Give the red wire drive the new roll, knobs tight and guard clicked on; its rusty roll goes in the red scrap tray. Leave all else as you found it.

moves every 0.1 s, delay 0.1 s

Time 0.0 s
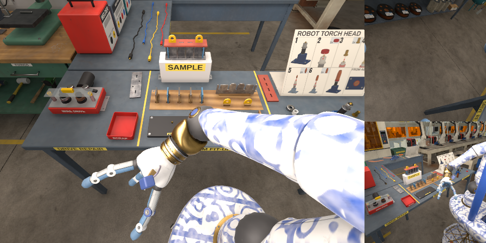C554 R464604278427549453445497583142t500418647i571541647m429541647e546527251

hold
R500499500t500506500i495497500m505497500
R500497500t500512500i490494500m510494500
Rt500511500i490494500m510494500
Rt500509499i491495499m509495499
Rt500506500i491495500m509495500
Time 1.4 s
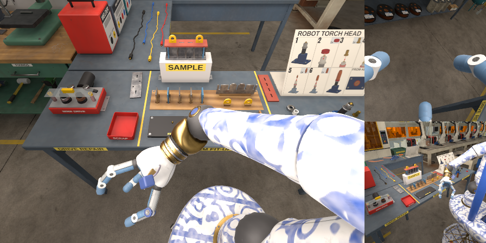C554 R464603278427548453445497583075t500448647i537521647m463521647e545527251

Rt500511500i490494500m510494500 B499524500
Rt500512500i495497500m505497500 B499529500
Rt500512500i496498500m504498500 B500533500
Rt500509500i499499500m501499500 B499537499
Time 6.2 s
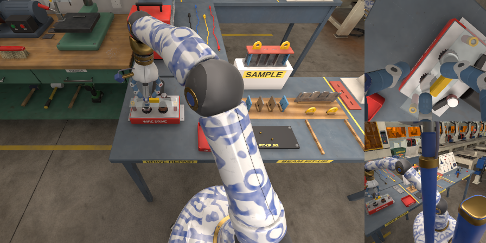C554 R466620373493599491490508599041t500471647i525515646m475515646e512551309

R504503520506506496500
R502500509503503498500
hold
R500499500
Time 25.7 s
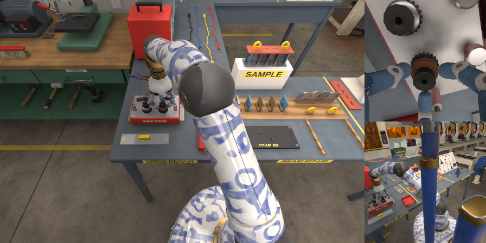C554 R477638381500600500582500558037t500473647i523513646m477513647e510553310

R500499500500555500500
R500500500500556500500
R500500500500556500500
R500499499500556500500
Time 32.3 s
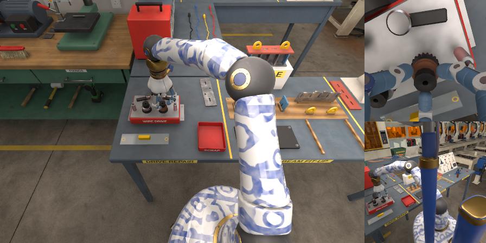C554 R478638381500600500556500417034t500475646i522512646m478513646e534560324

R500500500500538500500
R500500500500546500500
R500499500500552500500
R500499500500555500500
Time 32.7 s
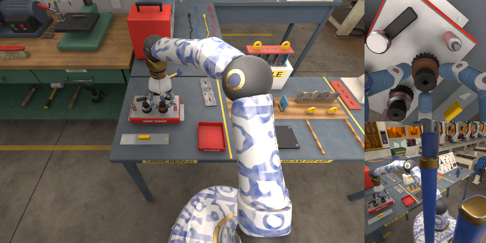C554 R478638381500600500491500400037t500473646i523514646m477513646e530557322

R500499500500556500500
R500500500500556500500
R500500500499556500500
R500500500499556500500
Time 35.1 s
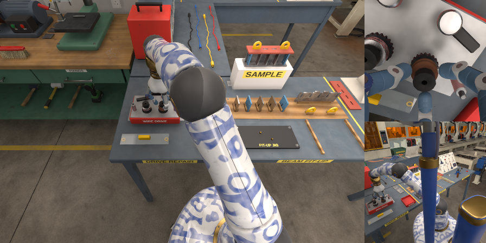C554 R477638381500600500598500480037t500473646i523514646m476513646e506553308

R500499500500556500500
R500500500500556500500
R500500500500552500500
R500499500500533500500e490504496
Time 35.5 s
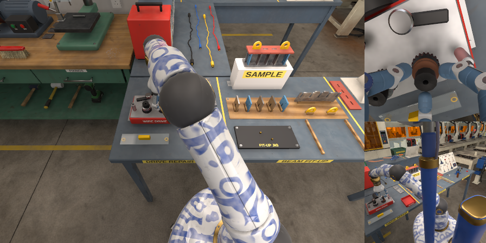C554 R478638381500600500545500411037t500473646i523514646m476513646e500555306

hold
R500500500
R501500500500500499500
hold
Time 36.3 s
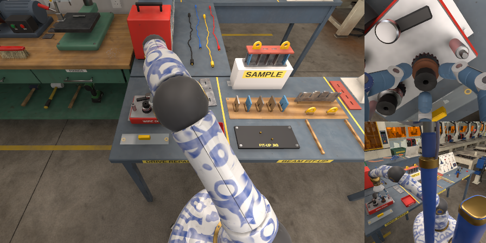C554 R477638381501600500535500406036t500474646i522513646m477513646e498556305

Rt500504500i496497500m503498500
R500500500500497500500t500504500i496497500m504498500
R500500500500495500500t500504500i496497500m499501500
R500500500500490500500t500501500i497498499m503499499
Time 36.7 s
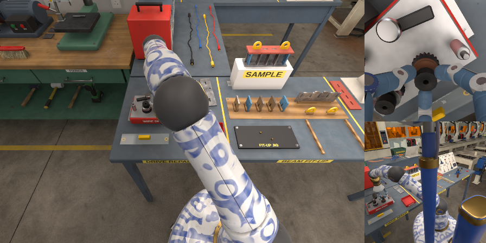C554 R477638381501600500539500408025t500480646i518510647m482510647e499556305

R500500500500483500500t500507496i489494494m512494494
R500500500500472500500t500513493i482490489m520489489
R500499500500462500500
R501499500500454500500t500512494i483490490
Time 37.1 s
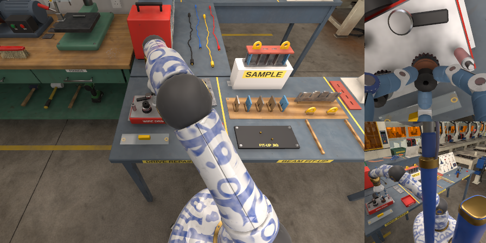C554 R477638381501600500566499425021t500482645i516509645m483509646e500555306

R500499500500448500500t500514493i481489488m522488487
R500499500500445500500t500516491i479488486m524487485
R501499500500444500500t500517491i478487485m525487484
R501499500500444500500
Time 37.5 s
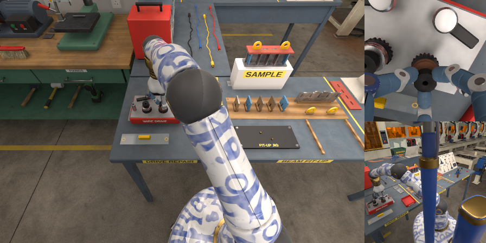C554 R477638381501600500600499491020t500482645i515509645m483509646e504554308

R501499500500444500500i478488486
R501499500500444500500
R501499500500444500500
R501499500500444500500
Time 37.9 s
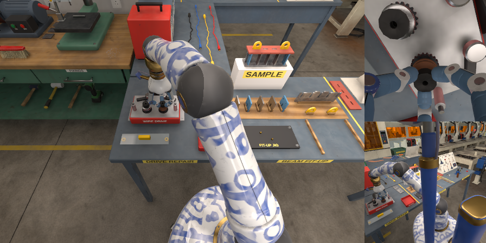C554 R477638381500600501574499567020t500482645i516508645m483509645e509553309

R501499500499444500500
R501499501499444500500
R501499501500444500500
R501499501500444500500
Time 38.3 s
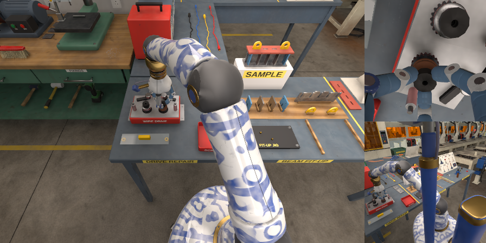C554 R477638381500600500502500600020t500482645i516508645m483509645e514552312

R501499501500444500500
R501499501500444501500
R501499501500445501500i477490487
R500500501500445500500
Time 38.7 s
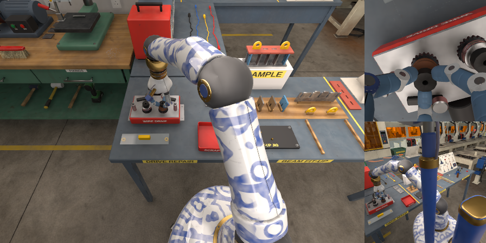C554 R477638381499600500428500569020t500482645i516508645m484509645e518552314

R500500501500444500500
R500500501500444500500
R500500501500444500500
R500500501500444500500
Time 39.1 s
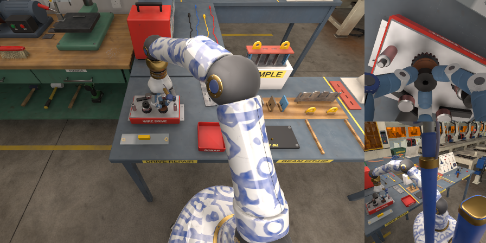C554 R478638381500600500400500495020t500482645i516508645m484509645e522554317

R500500501500444500500
R500500500500444500500
R499500500500444500500i476490485m523485484
R499500500500444500500
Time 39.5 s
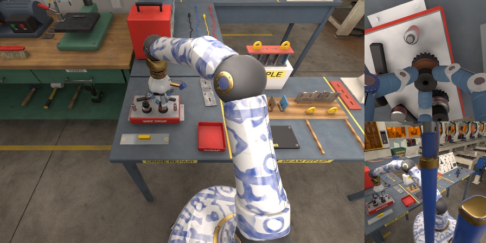C554 R478638381500600500435500424020t500482645i516508645m484509645e526555320

R499500500500444501500
R499500500500444501500
R499500500500444500500
R499500499500444500500
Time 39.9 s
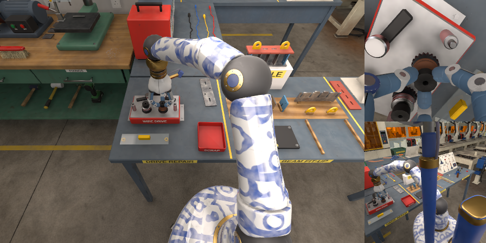C554 R478638381501600500522500402020t500482645i515509645m483508645e531558323

R499500499500448500500
R500500499500467500500
R500500499500487500500i478489486m525487484
hold
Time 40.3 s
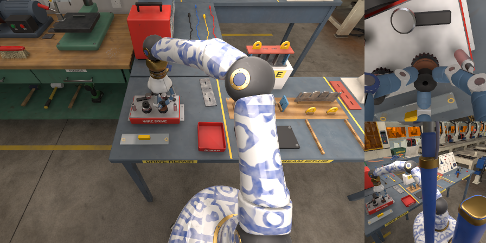C554 R478638381501600500566500425020t500482645i515509645m483508645e534560324

hold
R500500499500501500500t500513494i483492491m519490489
R500500499500502500500t500505498i494497497m507496497
R500500499500502500500t500499500i500501500m499500500
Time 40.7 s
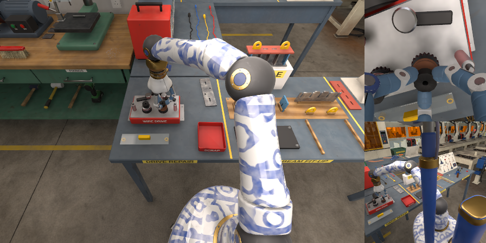C554 R478638381500600500566500424021t500482645i516508645m483509646e534560324

R500500499500502500500t500499500i501501500
R500500500500503500500t500499500i501501500m498501500
R500500500500505500500t500498500i501501500m498501500
R500500500500510500500t500497500i502502500m497502500
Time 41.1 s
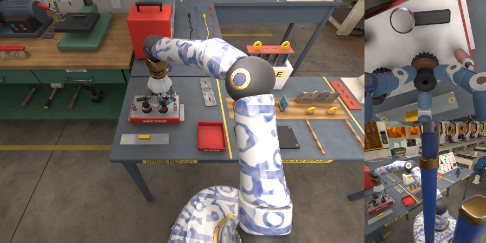C554 R478638381500600500562500421026t500479646i518509646m481510646e533559324

R500499500500517500500i502502500
R500499500500528500500
R500499500500537500500t500498500i502502500m498501500
R500499500500546500500t500498500i502502500m498502500
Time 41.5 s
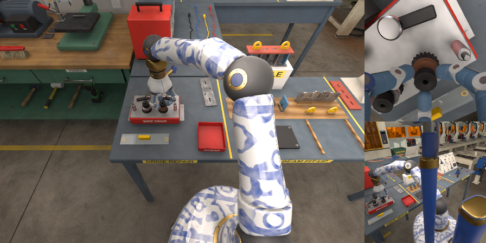C554 R478638381500600500535500406031t500477646i520511646m479511646e532559323

R500499500500553500500t500497501i502502501m498502501
R501500500500556500500i502501501
R501500500500556500500
R500500500500555500500
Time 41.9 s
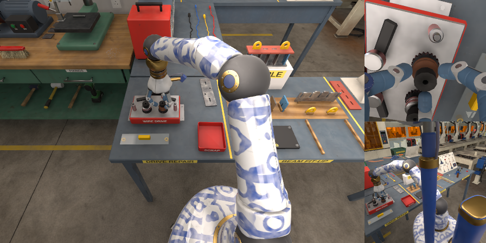C554 R478638381500600500451500413037t500474646i523513647m477513647e528556320

R500500500500556500500
R500499500500556500500
R500499500499556500500
R500500500499556500500
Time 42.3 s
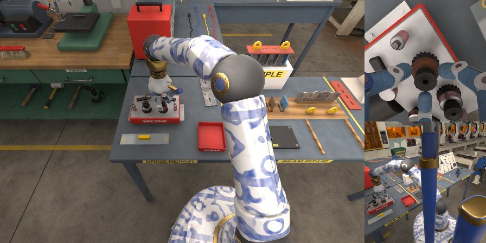C554 R478638381500600500403500476037t500474647i523513647m476513647e524554318

R500500500500556500500
R500499500500555500500
R500499500500555500500
R500500500500556500500
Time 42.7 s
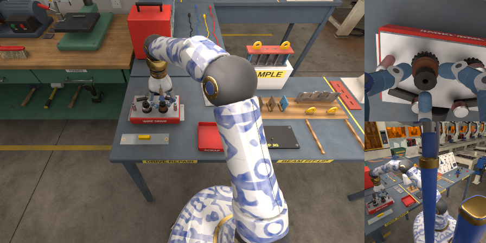C554 R477638381499600500416500554037t500474647i523513647m476513647e519553315

R500500500500556500500
R500500500500556500500
R501500500500556500500
R501499500500556500500
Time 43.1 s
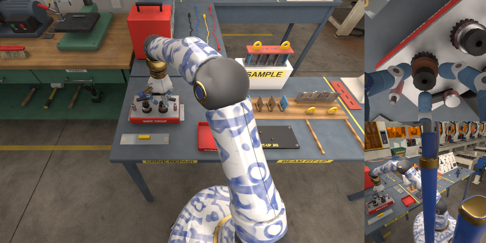C554 R477638381500600500473500596037t500474647i523513647m476513647e516552313

R500499500500555500500
R500500500500555500500
R500500500500556500500
R500499500500556500500
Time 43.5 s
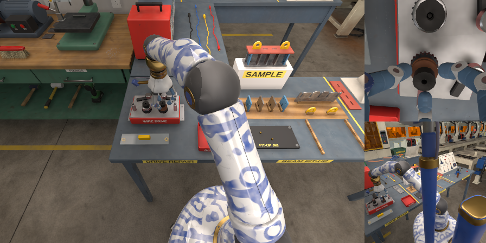C554 R478638381500600500551500586037t500474647i523513647m476513647e512552311

R500499500500556500500
R500500500500556500500
R500500500500556500500
R500500500500556500500
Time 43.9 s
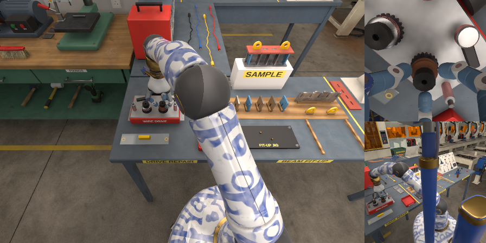C554 R477638381500600500598500521037t500474647i523513647m476513647e508553309

R500500499500556500500
R501500499500555500500
R500500500500555500500
R500500500500556500500
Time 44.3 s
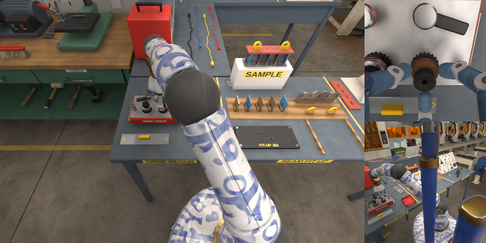C554 R478638381500600500582500443037t500474647i523513647m476513647e503554307

R500499500500552500500
R500499500500533500500
hold
R500500500500502499500
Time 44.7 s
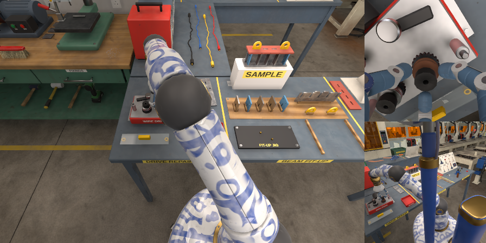C554 R477638381500600500535500406037t500474647i523513647m476513647e499555305

hold
hold
R500500500500499500500t500503500i498499500m503499500
Rt500505500i496498500m505498500
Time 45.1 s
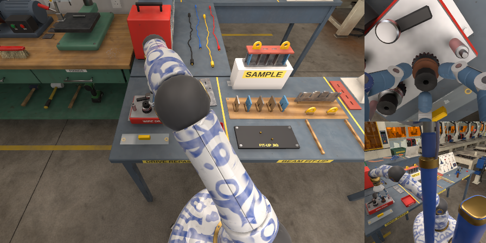C554 R477638381501600500535500406036t500474647i523513647m477513647e499555305

R501500500500498500500t500505500m505497500
Rt500505500i496497500m505497500
R500499500500497500500t500505500i496497500m505497500
R500499500500495500500t500502499i497498499m504498498
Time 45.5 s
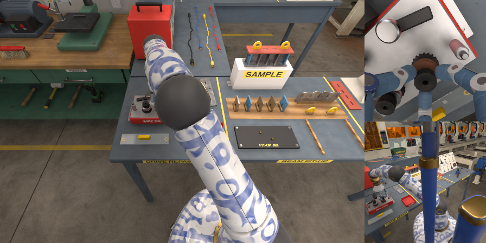C554 R478638381501600500538500407025t500481647i518510647m481511647e499555306

R500499500500490500500t500507496i490494494m512493493
R500498500500483500500t500512493i483490490m518490489
R500498500500472500500t500512494i483490490m518490490
R500498500500463500500
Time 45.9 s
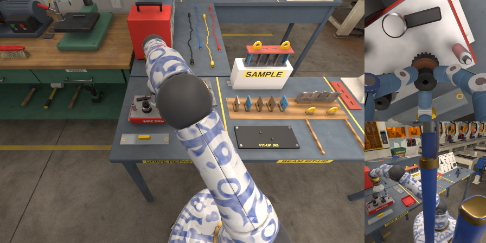C554 R478638381501600500560500420021t500482645i516510646m483509646e501555306

R500498500500454500500t500512494i483489490m519490489
R501498500500447500500t500515493i481487488m522489487
R501498500500444500500t500517492i479486486m524488485
R501498500500444500500t500518491i478486485m525487484
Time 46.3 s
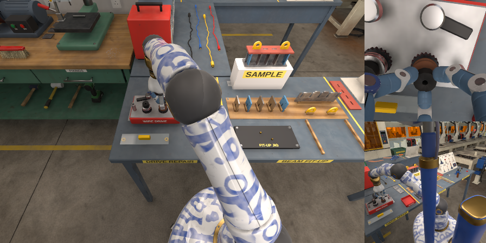C554 R478638381501600500596499471021t500482645i516509646m483509646e504554307

R501498500500444500500
R501498500500444500500t500518490i478486485
R501498500500444500500
R501498500500444500500
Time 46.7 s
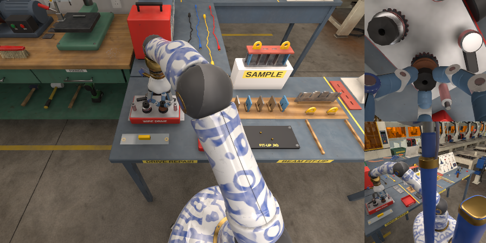C554 R478638381500600501581499559020t500482645i515509645m483509646e510552310

R501498500500444500500
R501498500500444500500
R501498500500444500500
R501498501500444500500i479485485
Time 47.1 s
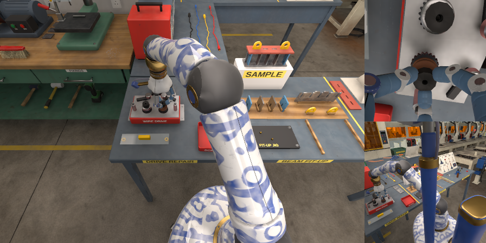C554 R477638381500600501522499598020t500482645i516509645m483509646e513552311

R501498501500445500500e506502505
R501498500500445500500
R500498500500444499500
R500498500500444500500
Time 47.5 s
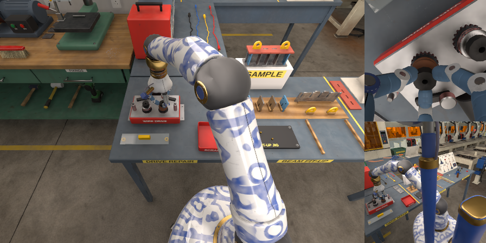C554 R477637381500600500436500577020t500482645i516508646m484509646e518552314

R500498500500444500500
R501498500500444500500m522487485
R500499500500444500500
R501499500500444500500
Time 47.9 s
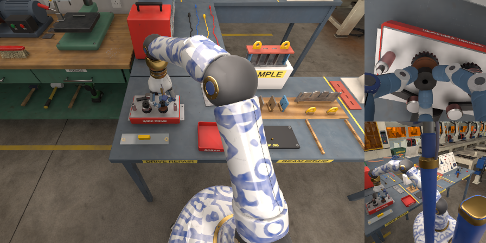C554 R477637381500600500400500505020t500482645i517508646m484510646e522553316

R500498500500444500500
R500498500500444500500
R500499500500444500500
R500499500500444500500
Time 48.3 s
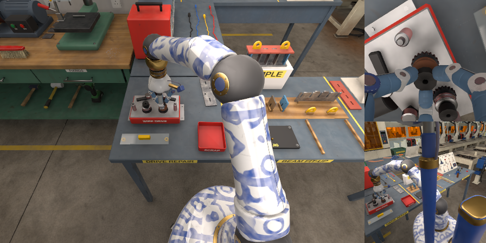C554 R477637381501600500428500430020t500482645i517509646m485510646e526555319

R501499500500444501500
R500499500500444501500
R500500500500444500500i477486485m521485486
R500500500500445500500
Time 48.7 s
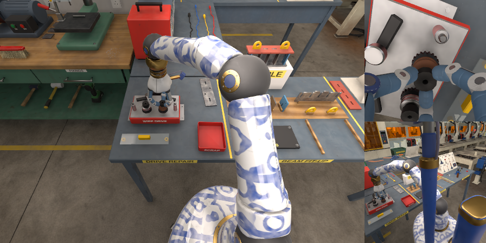C554 R477637381500600500502500400020t500482645i517508645m485510645e530557322

R500500500500445500500
R500500500500448500500e512507508
R500499500500466500500
hold
